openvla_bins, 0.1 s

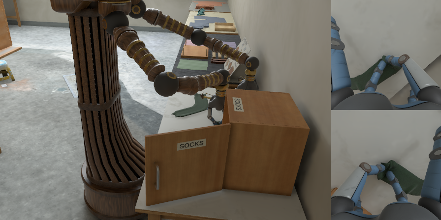R 304 74 1681, 2 88 47, 97 -13 22, 11, tips 0 -17 178, 146 0 158, 0 14 178, -146 0 158. L 508 -24 1876, -4 90 43, 46 -37 81, 3, tips 0 12 179, 146 0 158, 0 -11 179, -146 0 158. Base. Camera 1655, 2 -89 -46

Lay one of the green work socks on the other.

129 128 128 128 128 128 6 128 129 128 128 128 128 128 126 128 128 128 128 127 128 128 128 128 128 0 128 127 128 128 128 128 128 129 128 128 128 128 128 128 128
